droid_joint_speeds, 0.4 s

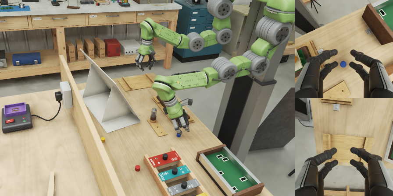R joints 13 -18 80 53 118 151 99, 479 -285 126, 0 0 -100, 99 12 0, 33, tips 18 -24 146, 18 24 147, -18 24 147, -18 -24 147. L joints -3 17 55 17 53 -156 -53, 497 228 58, -44 24 -87, 49 87 0, 31, tips 18 23 146, 18 -24 146, -18 -24 147, -18 23 147. Torso joints 760. Base. Camera 1110 1011 837, -38 -75 -54, -91 41 8

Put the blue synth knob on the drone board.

[0.00, 0.00, 0.00, 0.00, 0.00, 0.00, 0.00, 0.74, 0.000, 0.000, 0.000, 0.000, 0.000, 0.000, 0.000, 0.000, 0.000, 0.000, 0.000, 0.000, -0.01, 0.12, -0.41, 0.19, -0.20, 0.25, -0.18, 0.75, 0.000, 0.000, 0.000, 0.000, 0.000, 0.000, 0.000, 0.000, 0.000, 0.000, 0.000, 0.000, 0.000, 0.000, 0.000, 0.000]
